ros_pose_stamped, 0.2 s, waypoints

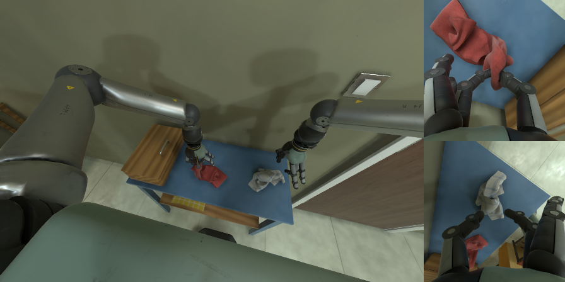R 505 -224 157, 0 0 -100, -82 -57 0, 36, tips 0 -28 145, 23 95 135, 0 26 146, -23 102 130. L 459 174 96, 0 0 -100, -38 92 0, 0, tips 0 11 145, 23 -77 145, 0 -7 146, -23 -84 143. Base. Camera 129 18 727, 60 14 -79, 23 -97 0
right_pose: {position: {x: 0.5046, y: -0.2237, z: 0.1571}, orientation: {x: -0.885, y: 0.466, z: 0.000, w: 0.000}}
right_gripper: {position: 0.0360}
right_thumb: {thumb_x: 0.0000, thumb_y: -0.0276, thumb_z: 0.1449}
right_index: {index_x: 0.0230, index_y: 0.0955, index_z: 0.1352}
right_middle: {middle_x: 0.0000, middle_y: 0.0260, middle_z: 0.1463}
right_ring: {ring_x: -0.0230, ring_y: 0.1017, ring_z: 0.1300}
left_pose: {position: {x: 0.4593, y: 0.1737, z: 0.0959}, orientation: {x: -0.194, y: 0.981, z: 0.000, w: 0.000}}
left_gripper: {position: 0.0002}
left_thumb: {thumb_x: 0.0000, thumb_y: 0.0107, thumb_z: 0.1450}
left_index: {index_x: 0.0230, index_y: -0.0774, index_z: 0.1451}
left_middle: {middle_x: 0.0000, middle_y: -0.0072, middle_z: 0.1459}
left_ring: {ring_x: -0.0230, ring_y: -0.0841, ring_z: 0.1431}
base: {forward: 0.0000, left: 0.0000, turn_left: 0.000}

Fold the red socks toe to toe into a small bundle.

right_pose: {position: {x: 0.5046, y: -0.2243, z: 0.1569}, orientation: {x: -0.885, y: 0.466, z: 0.000, w: 0.000}}
right_gripper: {position: 0.0364}
right_thumb: {thumb_x: 0.0000, thumb_y: -0.0281, thumb_z: 0.1449}
right_index: {index_x: 0.0230, index_y: 0.0995, index_z: 0.1316}
right_middle: {middle_x: 0.0000, middle_y: 0.0262, middle_z: 0.1462}
right_ring: {ring_x: -0.0230, ring_y: 0.1029, ring_z: 0.1293}
left_pose: {position: {x: 0.4627, y: 0.1508, z: 0.1133}, orientation: {x: -0.132, y: 0.991, z: 0.001, w: -0.001}}
left_gripper: {position: 0.0000}
left_thumb: {thumb_x: 0.0000, thumb_y: -0.0147, thumb_z: 0.1307}
left_index: {index_x: 0.0230, index_y: -0.0775, index_z: 0.1450}
left_middle: {middle_x: 0.0000, middle_y: 0.0273, middle_z: 0.1233}
left_ring: {ring_x: -0.0230, ring_y: -0.0885, ring_z: 0.1405}
base: {forward: -0.0001, left: -0.0002, turn_left: 0.000}
